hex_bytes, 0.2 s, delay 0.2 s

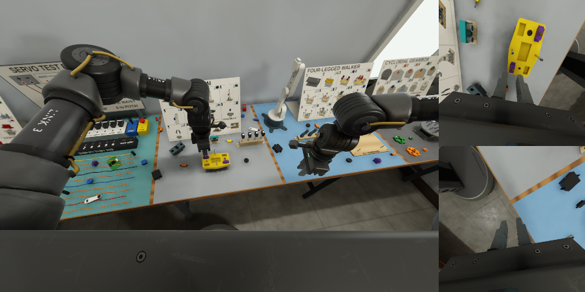R 325 529 254, 0 100 0, 15 0 99, 19. L -66 555 365, 0 100 0, 15 0 -99, 19. Base. Head 0 55. Camera 1474, 0 82 57, 100 0 0

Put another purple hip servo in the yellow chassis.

800800800800800800D2F61A7AC8047FF7FC6EDCE8800800800800800
